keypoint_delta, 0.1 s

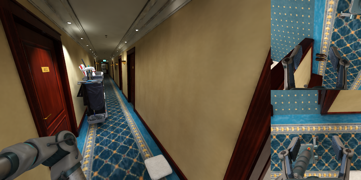R -382 357 -32, -40 91 -14, -34 -1 94, 70. L -256 357 -368, -24 97 -8, 91 26 33, 60. Base. Head -110 15. Camera 1652, 0 26 97, 100 0 0

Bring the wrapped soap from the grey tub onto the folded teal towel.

R500500500 L500500500 B500440500
